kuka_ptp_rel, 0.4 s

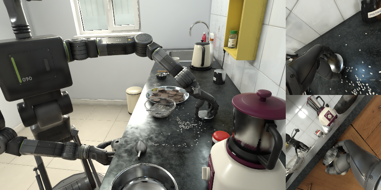R joints 11 1 -57 75 -137 -8 -126, 364 220 854, 3 100 -9, 100 -3 0, 68, tips 16 6 124, 20 88 125, 4 89 125, -12 89 121, -28 89 109. L joints 91 64 -117 67 -121 55 -96, 511 621 930, 0 2 -100, -46 -89 -2, 72, tips 14 -2 124, 22 -89 125, 4 -89 125, -13 -82 121, -28 -84 109. Torso joints 368. Camera 980 -40 1410, -76 50 -42, 57 82 -6

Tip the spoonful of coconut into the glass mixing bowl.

R: GRIP(53.0)
L: PTP_REL {A1 -3.07, A2 -10.43, A3 2.47, A4 -15.01, A5 7.00, A6 -0.66, A7 -6.67}
L: GRIP(57.0)
